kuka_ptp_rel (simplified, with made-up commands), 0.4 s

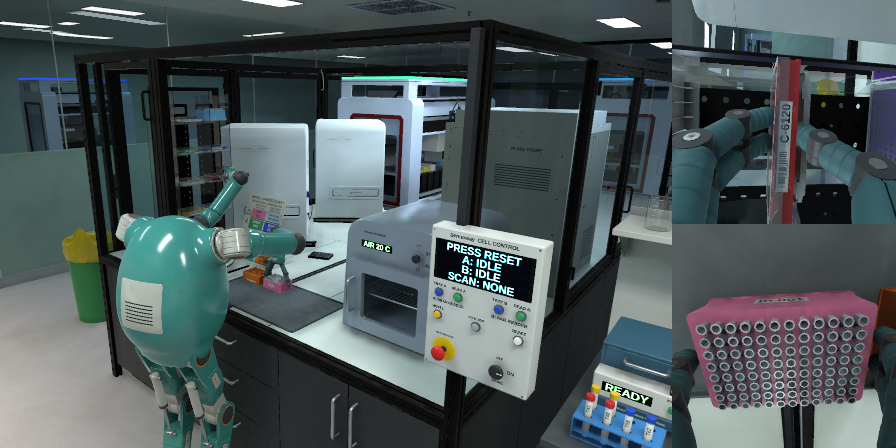R joints 76 35 -68 69 78 -83 -22, 546 -126 45, 1 1 -100, 33 94 1, 126, tips 0 -76 145, 12 75 147, -12 75 146. L joints 85 1 2 65 -62 -90 44, 672 230 507, 62 78 -12, -4 -12 -99, 12, tips 0 14 144, 12 -14 146, -12 -15 146. Torso joints 486. Base. Camera -1442 -1201 938, 90 35 -26, 37 -93 1

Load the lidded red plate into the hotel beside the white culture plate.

R: PTP_REL {A1 0.03, A2 -0.09, A3 -0.01, A4 -0.11, A5 -0.01, A6 -0.01, A7 -0.01}
L: PTP_REL {A1 -1.35, A2 0.76, A3 0.33, A4 0.52, A5 0.44, A6 1.19, A7 0.22}
L: GRIP(0.4)
